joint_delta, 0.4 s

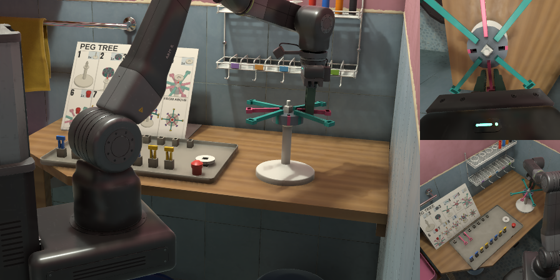R joints -14 40 67 1 73 -136, 627 72 183, -1 1 -100, 50 86 0, 16. Torso joints 421. Base. Camera -300 -1208 609, 43 85 -31, 90 -45 1

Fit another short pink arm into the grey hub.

R501496495500509499508 B500500500
